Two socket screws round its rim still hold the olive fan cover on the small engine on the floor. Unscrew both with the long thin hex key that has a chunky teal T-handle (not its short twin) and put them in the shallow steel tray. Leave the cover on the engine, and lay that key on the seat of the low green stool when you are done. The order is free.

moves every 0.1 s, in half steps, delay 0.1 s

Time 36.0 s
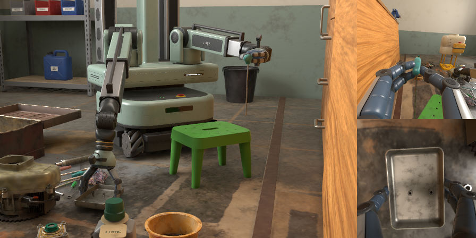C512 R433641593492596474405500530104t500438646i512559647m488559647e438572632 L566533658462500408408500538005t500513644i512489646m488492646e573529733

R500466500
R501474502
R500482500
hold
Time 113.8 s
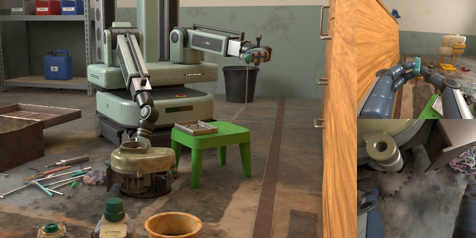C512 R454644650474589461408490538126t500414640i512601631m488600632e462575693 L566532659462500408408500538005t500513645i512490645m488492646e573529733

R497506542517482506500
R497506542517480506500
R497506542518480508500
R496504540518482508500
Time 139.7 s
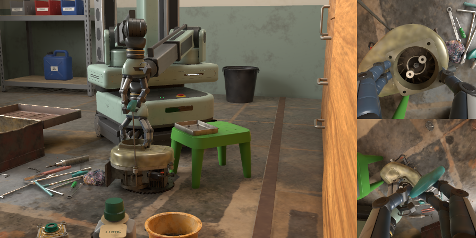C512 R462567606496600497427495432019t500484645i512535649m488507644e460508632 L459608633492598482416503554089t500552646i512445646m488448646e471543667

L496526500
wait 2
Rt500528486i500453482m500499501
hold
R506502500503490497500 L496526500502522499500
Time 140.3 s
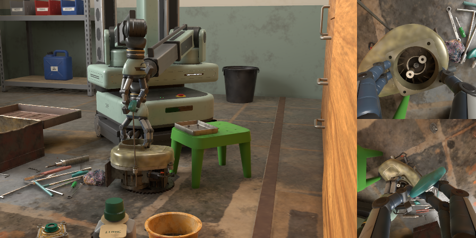C512 R462567606496600496433494426020t500484646i512536649m488507645e460508633 L459608633492598482416503554089t500552646i512444646m488448646e471543667

R508502499503506497500 L496526500502516499500
R511502496503520497500 L493526498500510500500
R513500495501528497500 L493526498501506502500
R512500493501534497500 L493526498501502502500
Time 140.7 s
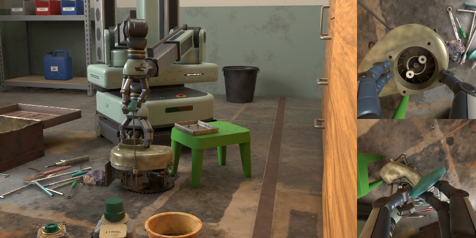C512 R463567605495600497423494436018t500485645i512535649m488507646e461508632 L459608633492598482415503552088t500552646i512445647m488448646e471543667

R512500493501536497500 L496526500502498499500
R508500493501530497500t500524487i500448476m500499499 L496526500502498499500
R505500496501518497500t500521489i500454480m500485490
Rt500512493i500485496m500482489 L496526500
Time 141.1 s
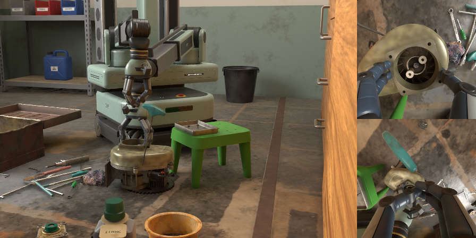C512 R465567605496600497413495452000t500502638i512502639m488506645e462508630 L458608633493598482414503550088t500552646i512445647m488448646e470543667

R499500498i500489498
Rt500491508i500507507m500502504 L496526500500500500500
Rt500492507i500504505
Rt500494506i500501503m500501503
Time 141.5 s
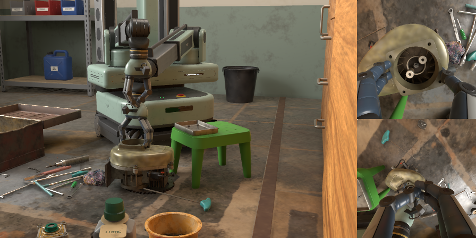C512 R465567604496600498412496453000t500500641i512505645m488504646e462508630 L458608633493598482414503550088t500552646i512445647m488448646e470543667

Rt500498502i500499500m500497499
Rt500512494i500488495m500487494 L500500500
Rt500520488i500483491m500481490
Rt500522485i500480489m500479488
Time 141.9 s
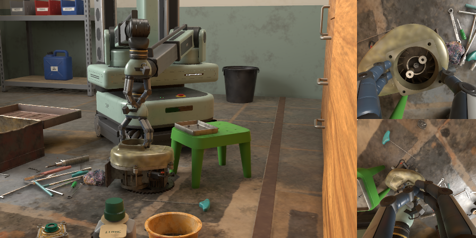C512 R465567604496600498412496453000t500499643i512504646m488503646e462508630 L458608633493598482414503550088t500552646i512445647m488448646e470543667

Rt500517489i500485492m500484491
Rt500516489i500485492
Rt500515490i500487493m500486492
Rt500510493i500491495m500490494
Rt500505497i500495498m500494497
Rt500500499i500499499m500498499
Rt500497501i500502501m500501501
R497498499500496500500t500494501i500505501m500504501 L499502503
R494498496500492500500t500488501i500510501m500511501 L500502504
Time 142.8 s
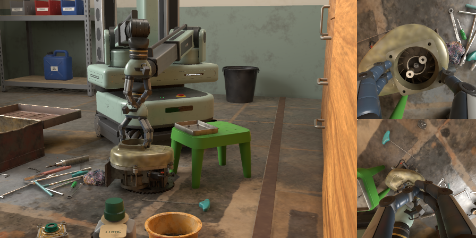C512 R465567604496600498412496452000t500497643i512505646m488504646e462508630 L458608633493598482414503550088t500552646i512446647m488448646e470543667

R486496491500484500500t500484502i500513501m500514501 L499504509
R479494484502474499500 L501504515
R473492480502466499500t500494501i500505500m500506500 L501504519
R467492476502460499500 L500506522
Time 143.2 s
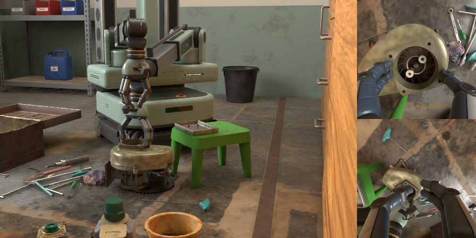C512 R462566602497600498419496442018t500482645i512517647m488517647e459507628 L458608634493598481414503550088t500551646i512445647m488448646e470543669

R465490475501456497500 L500506523
R463490476501456497500t500501500 L501506525
R465490475501456497500m500499500 L501506525
R462492474502456499500i500499500 L501506525
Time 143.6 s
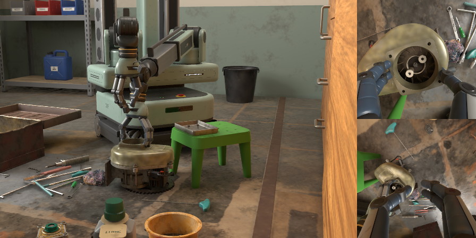C512 R457565599498600498433498426018t500482645i512517647m488517647e455506625 L459607636492598481414503551088t500551646i512445647m488448646e470543670

R464492473502454499500 L499506526
R465490475502456499500 L500506523
R465490477502458499500 L500506523
R471492479502464499500 L500506523
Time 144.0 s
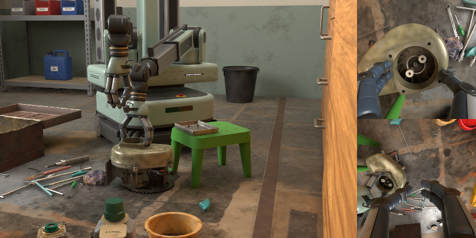C512 R451564594499600499454499411017t500482645i512516647m488517647e449505620 L458608638492598481414503551088t500551646i512445647m488448646e470543673

R476494483502472499500 L501506519
R485496489502480499500 L500506517
R492496495
hold
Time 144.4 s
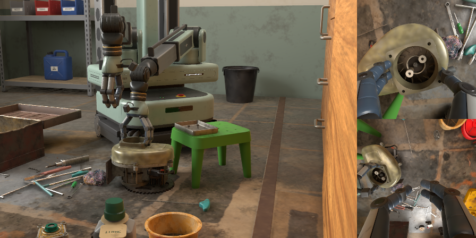C512 R447563592500600500469500405017t500482645i512516647m488517647e445504616 L458608640492598481414503551088t500551646i512445647m488447646e471543675

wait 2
L501502508t500476498i500519500m500522499
L500500504500500500500t500492500i500507500m500508500
L501498502t500501500i500499500m500499500
L500494500t500503500i500497500m500497500
L502484499t500505500i500496500m500496500
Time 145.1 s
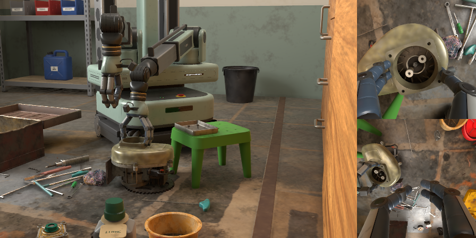C512 R447563592500600500470500405017t500482645i512516647m488517647e445504616 L458608640492598481414503551090t500552646i512444647m488446646e471543675

L502470499t500508499i500495500m500496500
L511448500496498501500t500506500m500498501
R500500500 L522426500493492503500t500503500i500501500
R504506500498500501500 L543410501488484507500i500504500
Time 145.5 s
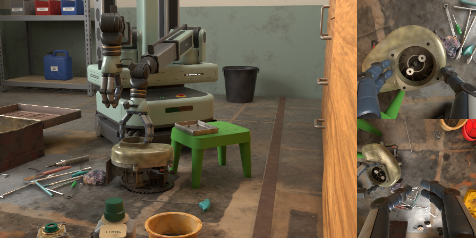C512 R447563592500600500470500405017t500482645i512516647m488517647e445504616 L459602640492598480414503550103t500560645i512438647m488441647e472537676

R508516499496498501500 L563408502480476510500t500499500m500501500
R519534499494496500500 L580414502475472512500i500502500
R527554498492494501500 L588424501471468513500
R537578496489494500500 L591432502471468513500
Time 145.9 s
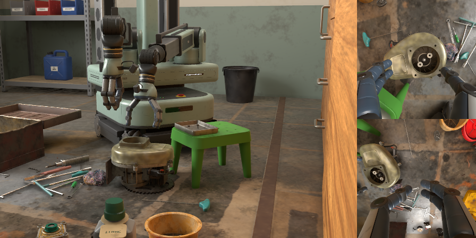C512 R448566591500600499471499404017t500482645i512516647m488517647e446506617 L467589640490595471409503540100t500559646i512442647m488442647e480529682

R545600495487492501500 L592436499468468512500
R551612493485492499500 L593438497466470511500
R555618494483490500500 L592442495465470509500
R555618494483490500500 L591446491462472506500
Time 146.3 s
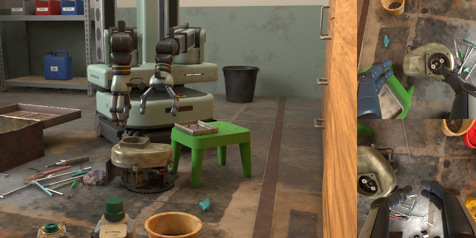C512 R455581590500600492475493404017t500482645i512516647m488516647e452519620 L482579639491588453403502523100t500559646i512442647m488442647e492524693

R556620496483490500500 L590450489461474504500
R554620494485492499500 L589454487458476503500
R550620496485492499500 L589456485458476501500
R546622497487492501500 L589456485458476501500
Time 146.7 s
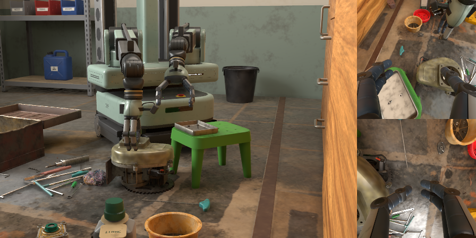C512 R465603589500598483480483403017t500482645i512516647m488516647e461541624 L499569637497573432400502506100t500559645i512442647m488442647e504523704

R542624499487492501500 L586458484460478501500
R536626503489494500500 L580460486461480500500
R528624506 L570466488466482500500
R518612508496498500500 L554472490472486500500
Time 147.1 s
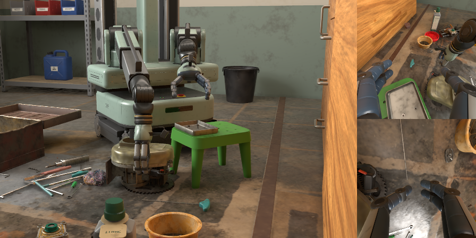C512 R471624589501597476484477404017t500482645i512516647m488516647e466560627 L513562634506556418400501493100t500559646i512442647m488442647e510526710

R512594508 L536482495481490501500
R505568509 L520488497
R503544507
R500522504 L504496499
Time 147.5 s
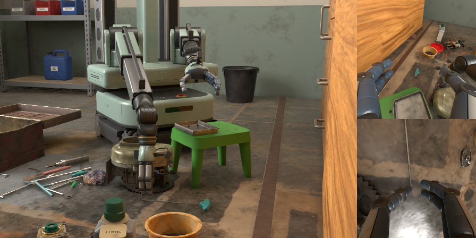C512 R473638590501597475485475404017t500482645i512516647m488516647e467570628 L519559633511548413401500488100t500559646i512442647m488442647e512527711

hold
hold
hold
hold
